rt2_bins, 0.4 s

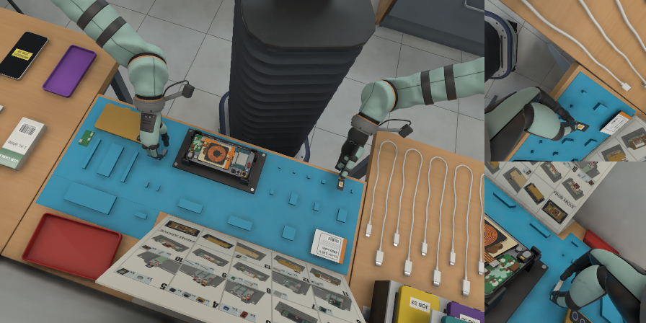R 340 -361 26, 7 17 -98, 93 -37 0, 11, tips 12 23 104, 13 57 105, 5 37 62. L 431 64 41, 86 -51 -6, 9 4 99, 0, tips 15 -35 104, 15 -44 105, 5 -38 52. Base. Camera 647 -244 724, -36 10 -93, 7 99 8

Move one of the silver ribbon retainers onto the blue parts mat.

0 130 138 155 127 129 128 218 128 128 128 128 127 129 128 128 128 128 128 128 128 128 128 255 128 128 128 128 128 128 128 128 128 128 128 128
